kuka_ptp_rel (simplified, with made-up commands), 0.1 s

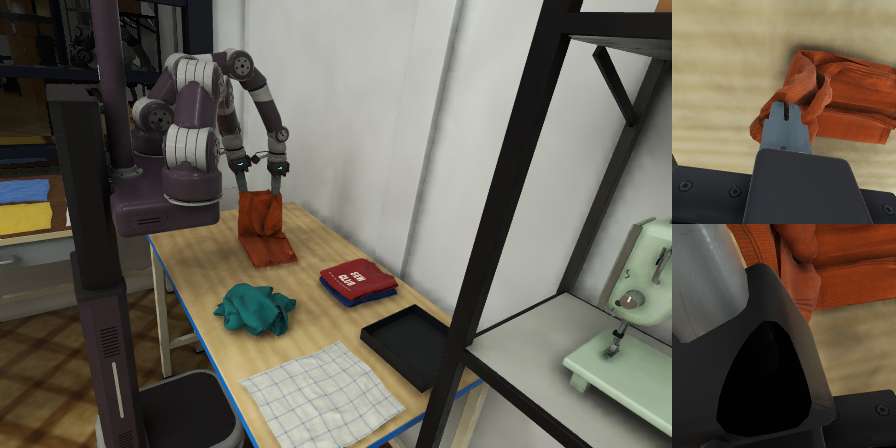R joints -60 32 59 37 -15 48 77, 346 217 204, 21 -3 -98, -12 -99 1, 3. L joints 3 35 32 84 -1 28 -13, 475 210 182, 1 0 -100, -18 -98 -1, 2. Torso joints 845. Base. Camera -178 -1069 711, 55 73 -41, 82 -56 11

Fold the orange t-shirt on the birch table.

R: PTP_REL {A1 0.03, A2 -0.20, A3 0.22, A4 0.15, A5 -0.04, A6 -0.18, A7 0.04}
R: GRIP(0.3)
L: PTP_REL {A1 -0.20, A2 0.01, A3 0.06, A4 0.03, A5 -0.01, A6 -0.11, A7 0.21}
L: GRIP(0.7)
